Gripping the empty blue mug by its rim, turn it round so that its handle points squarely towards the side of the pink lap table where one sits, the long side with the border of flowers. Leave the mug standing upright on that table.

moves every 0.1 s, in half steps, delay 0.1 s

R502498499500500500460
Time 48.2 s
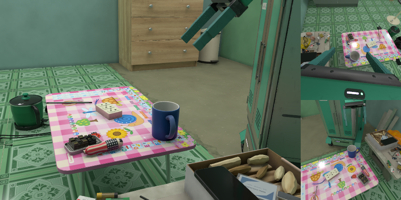C521 R529532433434575492490502599128e599396385

R504502501496506499460
R503506503488514497460
R502510507481524495500
R502514509474534490460
R502516509468542489460
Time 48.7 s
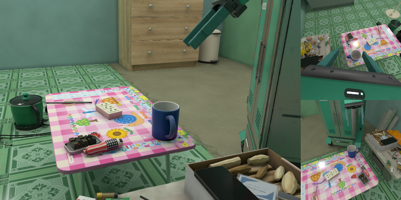C521 R529534434435576493502512599086e597395385

R501518511464546488464
R501520511464548488500
R499520512464550488500e429500532
R499522512464550488500e431502532
R501522513466550488500e428504536
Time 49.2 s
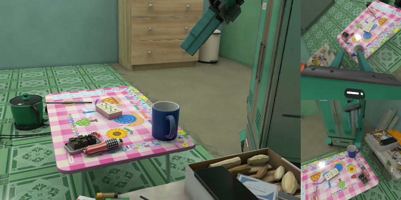C521 R528539437441580494544539581050e587393390

R499522512466552488500e424502539
R499522512468552489500e426504539
R498524514468552489500
R501526513470552489500
R499526512470552489500
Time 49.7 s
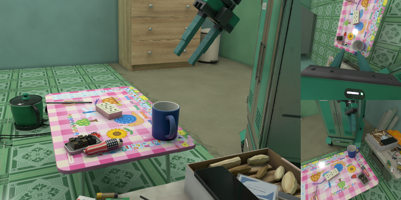C521 R527545441446584495577551538050e576394396

R498526514470552489500
R498526516472554490500
R498528514472554490500
R499528512474554490500e442522535
R496530515474556490500e442524537
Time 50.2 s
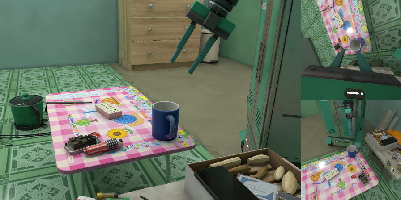C521 R526552445452588497587547485050e565396401

R496530513474556490500e444524536
R496530515474554490500e443524538
R494532513476556491500e445526539
R494532513477556492500e447528539
R494534513477556492500e447530539
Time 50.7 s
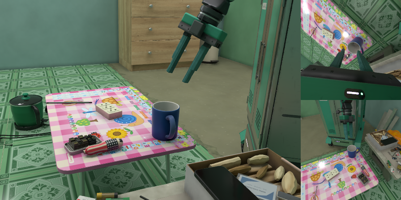C521 R524561448459591499569531435050e555400407

R494534513477556492500e449530540
R495538511477558492500e449534540
R493536510479558492500e454534539
R491536508481556493500
R494532507483548493500
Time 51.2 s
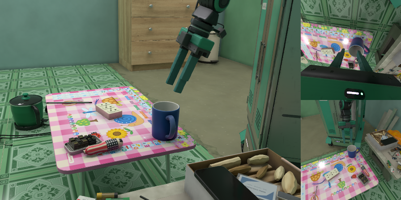C521 R522570451465594500528511405050e546406414

R495528505487540494500
R495522503490534497500
R496516499492524498500
R498512501494516498500
R499506502498508499500
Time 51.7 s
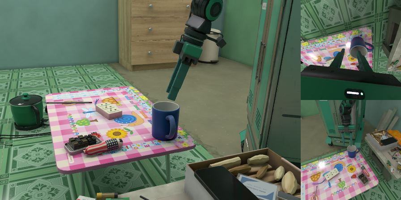C521 R520577452469595501498501400050e541410419

hold
R502498499500500500500
hold
hold
R501500498
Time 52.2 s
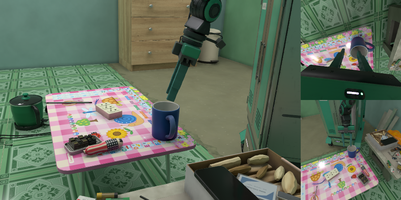C521 R520577452469595501496500400050e540411420

R499504498
R498508499
R498510499
R498510499
R496510499
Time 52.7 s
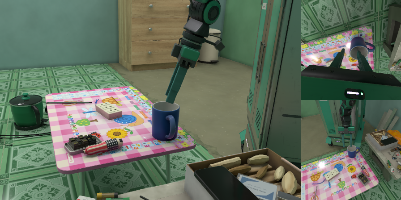C521 R519579452469595501496500400050e539412420

R496508499
R498508499
R498508499
R498508499
R498508499
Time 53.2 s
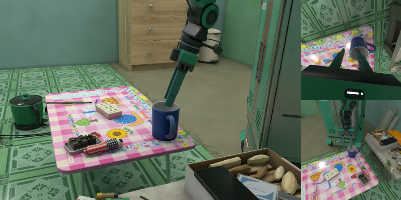C521 R518582452469595501496500400050e539415420

R498508499e490522506
R498510501e490524506
R498510499501500498500e490522507
R498510499
R498508499
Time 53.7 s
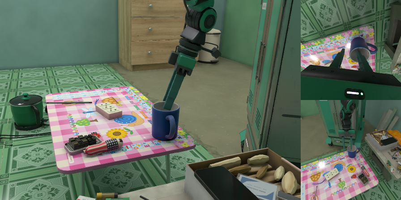C521 R518584452470595501496500400050e538418420

R498508499
R498508499
R498510499
R500510500
R500506500
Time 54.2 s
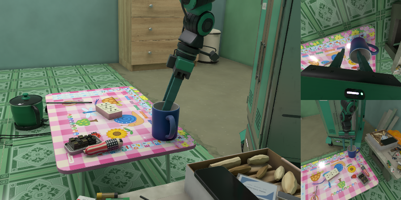C521 R517587452470596501496500400050e538420420

hold
hold
hold
hold
hold
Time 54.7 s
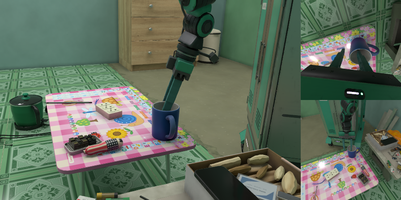C521 R516588452470595501496500400050e537421420

R502496499
hold
hold
hold
R500498500500502500460
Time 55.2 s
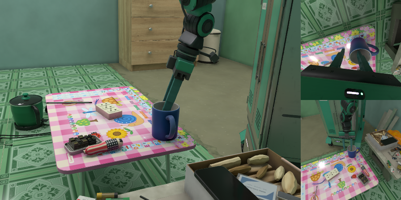C521 R517588452470595501496500400050e537421420

R500498500500502500460
R501498498500500500460
hold
R502498501499500502460
R502498501499500502482
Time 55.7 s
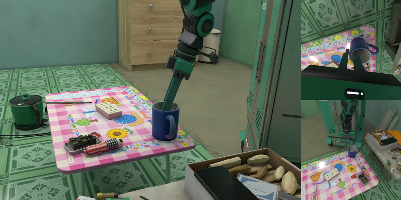C521 R516588452470596501496500400010e537421420

R502500501500500500500
hold
hold
hold
hold
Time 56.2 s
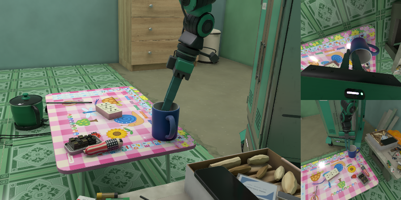C521 R517588452470595501496500400010e537421420

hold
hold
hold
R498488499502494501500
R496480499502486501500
